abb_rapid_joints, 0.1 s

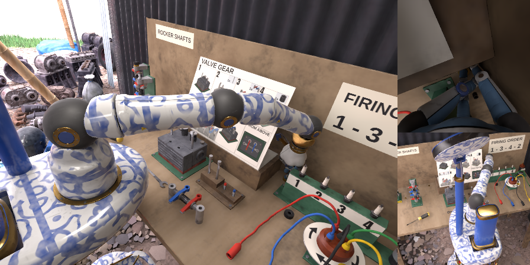R joints 33 80 19 35 -7 60 20, 683 -265 31, 20 14 -97, 67 -74 3, 30, tips 0 34 130, 13 13 156, -15 8 155. Torso joints 587. Base. Camera -40 -470 609, 61 58 -54, 72 -69 7
MoveAbsJ [33.3,80.0,19.2,35.3,-7.0,59.6,20.3], vmax, fine, tool0;
g_MoveTo 30.3;
Set_thumb [0.0,34.0,129.7];
Set_index [12.8,12.8,155.9];
Set_middle [-15.4,8.0,155.3];
Set_torso [586.8];
Set_base [0.0,0.0,0.0];

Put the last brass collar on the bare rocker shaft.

MoveAbsJ [33.7,79.9,19.6,35.8,-5.2,61.0,23.9], vmax, fine, tool0;
g_MoveTo 30.4;
Set_thumb [0.0,34.2,130.2];
Set_index [12.8,12.7,154.9];
Set_middle [-15.4,7.9,155.3];
Set_base [-0.2,0.2,0.0];
